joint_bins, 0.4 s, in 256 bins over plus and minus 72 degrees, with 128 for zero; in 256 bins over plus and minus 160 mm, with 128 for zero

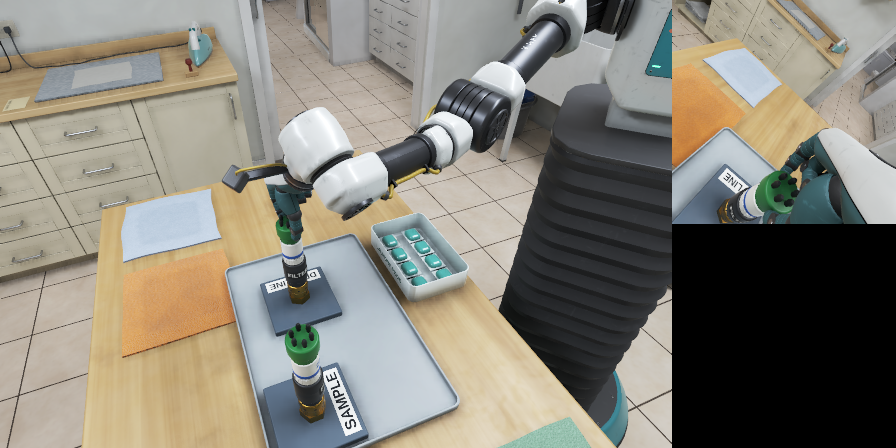R joints 63 16 36 -30 -109 99, 548 -488 206, 0 0 -100, -52 -85 0, 24, tips 15 20 124, 15 73 125, 7 45 63, -10 43 56, -22 42 50. Torso joints 429. Base. Camera 970 -123 656, -65 -42 -64, -51 86 -5

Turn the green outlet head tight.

123 128 138 128 128 119 67 126 111 131 126 145 131 128 128 128 128 128 128 128 128 128 128 128 128 128
